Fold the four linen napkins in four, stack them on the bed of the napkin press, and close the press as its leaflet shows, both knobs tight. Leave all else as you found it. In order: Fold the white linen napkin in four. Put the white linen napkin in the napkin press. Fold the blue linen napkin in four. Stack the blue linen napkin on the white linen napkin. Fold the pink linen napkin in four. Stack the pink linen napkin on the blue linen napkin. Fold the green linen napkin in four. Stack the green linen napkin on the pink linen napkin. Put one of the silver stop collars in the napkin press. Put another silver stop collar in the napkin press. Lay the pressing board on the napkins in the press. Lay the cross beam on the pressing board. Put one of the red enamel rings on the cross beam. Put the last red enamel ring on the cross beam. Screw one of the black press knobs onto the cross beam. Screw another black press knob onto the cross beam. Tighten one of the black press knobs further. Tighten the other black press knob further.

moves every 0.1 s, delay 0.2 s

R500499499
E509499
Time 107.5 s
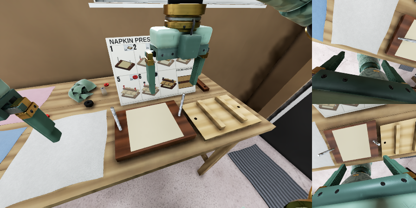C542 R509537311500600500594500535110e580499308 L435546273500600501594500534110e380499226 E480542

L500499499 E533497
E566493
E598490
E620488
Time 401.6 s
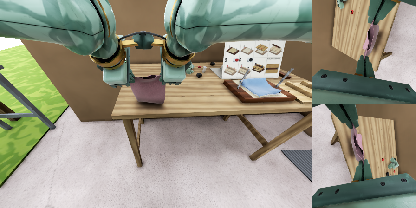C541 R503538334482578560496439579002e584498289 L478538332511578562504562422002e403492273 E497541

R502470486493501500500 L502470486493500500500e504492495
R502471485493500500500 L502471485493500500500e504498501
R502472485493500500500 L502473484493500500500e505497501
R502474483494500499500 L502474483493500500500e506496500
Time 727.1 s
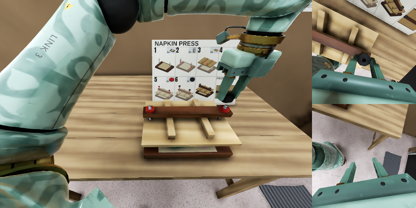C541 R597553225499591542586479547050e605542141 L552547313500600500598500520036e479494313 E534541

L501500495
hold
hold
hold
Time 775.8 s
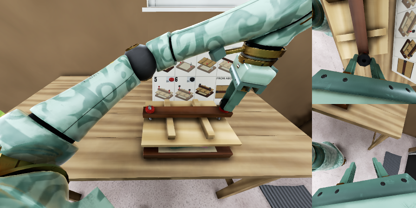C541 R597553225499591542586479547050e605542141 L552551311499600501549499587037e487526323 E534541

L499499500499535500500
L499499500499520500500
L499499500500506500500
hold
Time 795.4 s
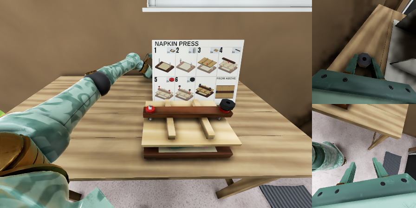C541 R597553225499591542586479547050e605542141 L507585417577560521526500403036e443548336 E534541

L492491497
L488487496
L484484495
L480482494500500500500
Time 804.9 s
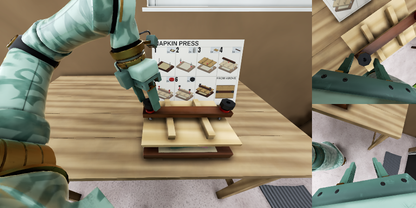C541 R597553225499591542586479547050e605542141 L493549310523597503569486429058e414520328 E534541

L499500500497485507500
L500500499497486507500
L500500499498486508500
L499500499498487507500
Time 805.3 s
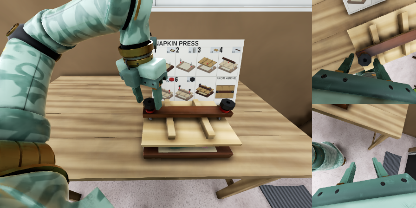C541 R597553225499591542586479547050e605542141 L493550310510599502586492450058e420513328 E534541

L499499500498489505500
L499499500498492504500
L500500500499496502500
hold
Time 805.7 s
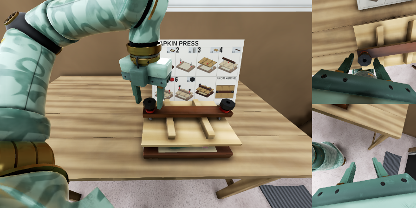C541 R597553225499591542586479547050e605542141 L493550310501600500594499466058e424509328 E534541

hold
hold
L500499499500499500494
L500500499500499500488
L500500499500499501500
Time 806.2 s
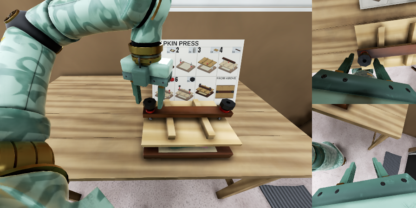C541 R597553225499591542586479547050e605542141 L493550310501600500594499467053e424508328 E534541

L500500499500498501500
hold
hold
L500499500501500500494
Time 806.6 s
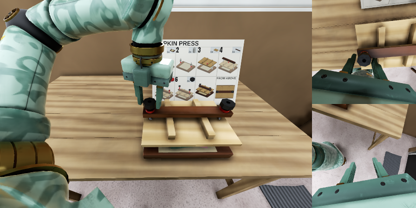C541 R597553225499591542586479547050e605542141 L494550310500600500595500469046e424508328 E534541

hold
L500500499500500500494
hold
L500500499500500500494
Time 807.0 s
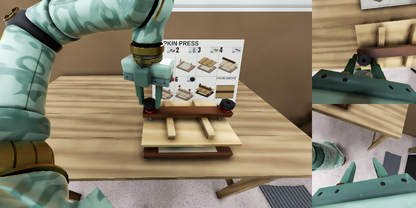C541 R597553225499591542586479547050e605542141 L494550310500600500595500469036e425508328 E534541

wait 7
L500500499500506500500
L500500499499517500500
L500500499499529499500
L500500499500539499500
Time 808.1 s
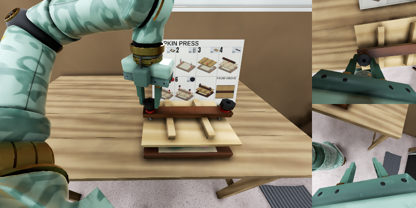C541 R597553225499591542586479547050e605542141 L494550310500600500591501458036e425509328 E534541

L500500499499545500500
L500500499499547500500
L500500499499547499500
L500500499499547499500
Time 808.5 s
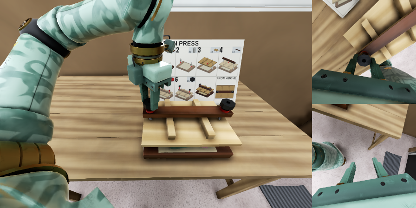C541 R597553225499591542586479547050e605542141 L494550310500600501547501412036e426513330 E534541

L500500499499547500500
L500500499499546500500
L500501499498546500500
L500501499498547500500
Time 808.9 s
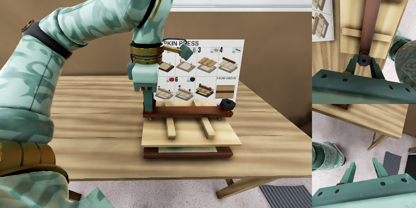C541 R597553225499591542586479547050e605542141 L494550310500600501477501403036e426513330 E534541

L500500498498547500500
L500500498498546500500
L500501498498546500500
L500501498499547501500
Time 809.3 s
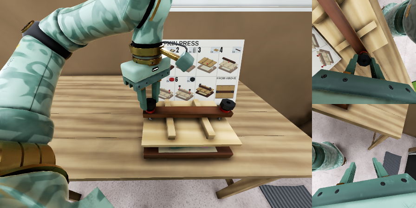C541 R597553225499591542586479547050e605542141 L494550310500600501418501442036e426513330 E534541

L500500498499546501500
L500500498499546501500
L499500498499547501500
L499501498499547501500
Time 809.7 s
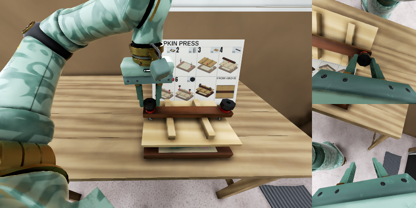C541 R597553225499591542586479547050e605542141 L494550310501600501401501510036e426514330 E534541

L499501498499546501500
L499500498499547501500
L499500498499547501500
L499500498499546501500
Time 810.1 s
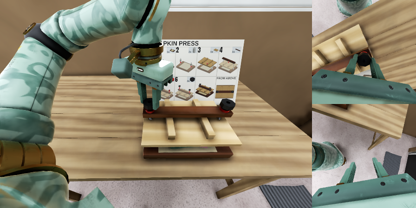C541 R597553225499591542586479547050e605542141 L494550310501600501432500574036e426514330 E534541

L499501498499547501500
L499501499500547501500
L499500499500541501500
L499500499500533501500
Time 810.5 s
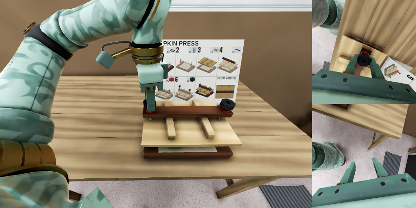C541 R597553225499591542586479547050e605542141 L494550310501600500498500600036e426515331 E534541

L499500499500522501500
L499500499500509501500
hold
L499500499500500501500
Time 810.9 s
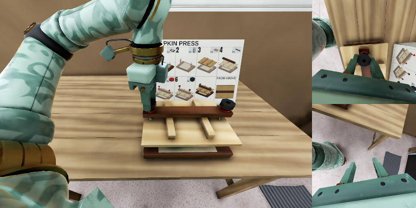C541 R597553225499591542586479547050e605542141 L494550310501600500532500595036e426514331 E534541

hold
hold
L499500499500500501490e500493497
hold
hold
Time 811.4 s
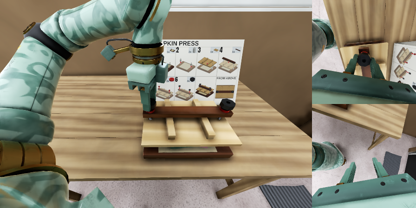C541 R597553224499591542586479547050e605542141 L494550310501600500532500595036e426513330 E534541

hold
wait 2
L499500499500499501507
hold
L499500499500500500500
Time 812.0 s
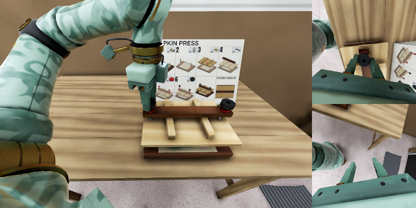C541 R597552224499591542586479547050e605542141 L494550310501600500532500595036e426512330 E534541

hold
L500500500
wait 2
L500500500500500500519
hold
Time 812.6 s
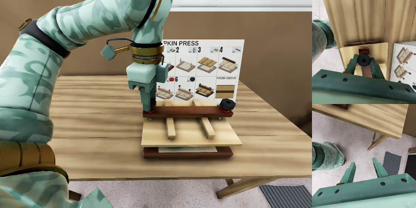C541 R597552224499591542586479547050e605542141 L494550310500600500532500595036e426512330 E534541

hold
hold
hold
L499499499500487500500
L499499499500463500500
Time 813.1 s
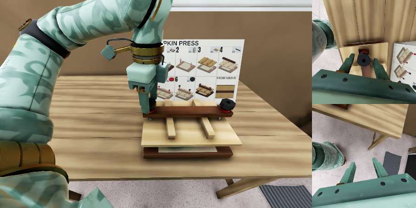C541 R597552224499591542586479547050e605542141 L494550310500600500532500595055e426512330 E534541

L500499499500447500500
L500499500501442500500
L500500500501441501500
L499500500500442501500
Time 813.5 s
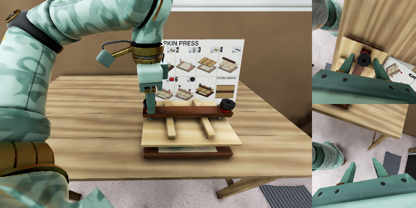C541 R597552224499591542586479547050e605542141 L494550310501600500473500596055e424509328 E534541

L499499500500442500500
L499499499501443500500
L500499499501443500500
L500499499500442500500
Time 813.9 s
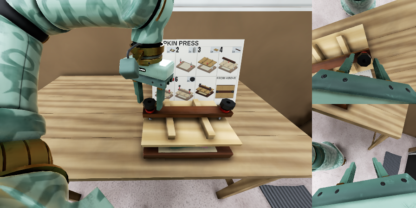C541 R597552224499591542586479547050e605542141 L494550310500600501404500528055e422499322 E534541

L500500499500442501500
L500500500500443501500
L500499500501442500500
L499499499501442500500
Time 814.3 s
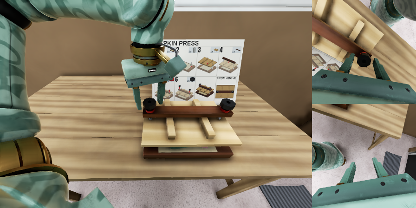C541 R597552224499591542586479547050e605542141 L494550310499600500418499443055e422492317 E534541

L499499499500456500500
L500499499500479500500
L500500500
hold
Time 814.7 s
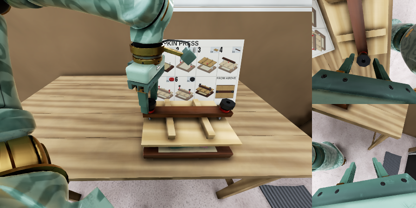C541 R597552224499591542586479547050e605542141 L494550310500600500468500405055e422487313 E534541

hold
hold
L500499500500500500497
hold
L499500499500500500497
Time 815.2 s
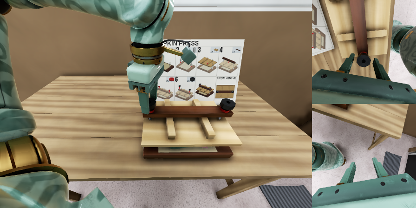C541 R597552224499591542586479547050e605542141 L494550310500600500468500405052e422488313 E534541

hold
L500499500500500500497
L500499500
L500500500500500500497
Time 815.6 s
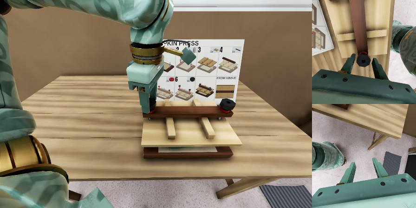C541 R597552224499591542586479547050e605542141 L494550310500600500468500405046e422488313 E534541

hold
L499499499500500500497
L499499499
L500500500500500500497
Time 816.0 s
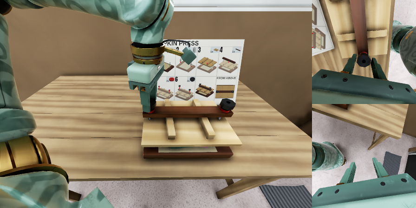C541 R597552224499591542586479547050e605542141 L494550310500600500468500405040e422488313 E534541

L500500500
L499499499500500500497
hold
L499499499500500500497
hold
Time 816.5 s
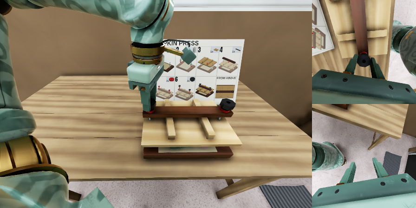C541 R597552224499591542586479547050e605542141 L494550310499600500468500405037e422488313 E534541

L500499499
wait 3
L500499499500504500500
L500499499500510500500
L499499500500514500500
L499499500500515500500
L500499500500515500500
